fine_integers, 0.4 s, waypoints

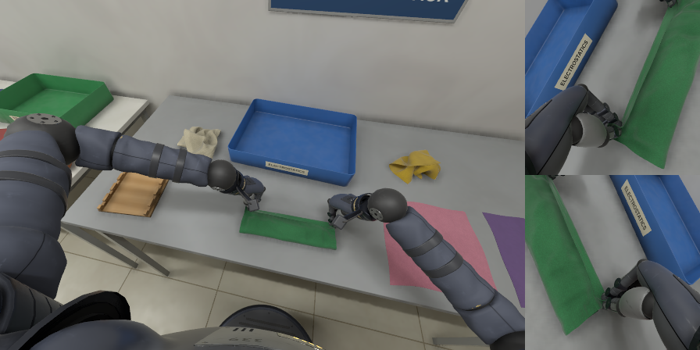R 443 -157 37, -14 -9 -99, 83 53 -17, 0, tips 16 43 126, 24 52 126, 4 47 126, -13 47 122, -27 49 109. L 453 108 39, -14 10 -99, -78 60 17, 0, tips 14 -41 125, 20 -51 126, 4 -50 126, -12 -47 122, -28 -49 110. Base. Head 10 52. Camera 123 13 642, 61 11 -79, 17 -98 0
44307,-15681,3749,-14697,-26709,2231,0,1618,4298,12558,2382,5226,12624,385,4696,12575,-1280,4668,12195,-2714,4875,10933,45320,10769,3909,13511,-27383,-2306,0,1370,-4130,12491,2024,-5148,12594,406,-4960,12583,-1244,-4712,12158,-2764,-4921,10955,0,0,0,1753,9092

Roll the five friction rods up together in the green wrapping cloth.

44568,-15632,2714,-14642,-25150,4712,0,1747,6450,11713,2025,3857,12129,457,4137,12262,-1276,4742,12184,-2705,4872,10933,45743,10702,2731,13692,-25810,-4885,33,1731,-6134,11668,1953,-3798,12046,481,-4453,12231,-1249,-4719,12201,-2753,-4970,10954,11,0,-1,1768,9088
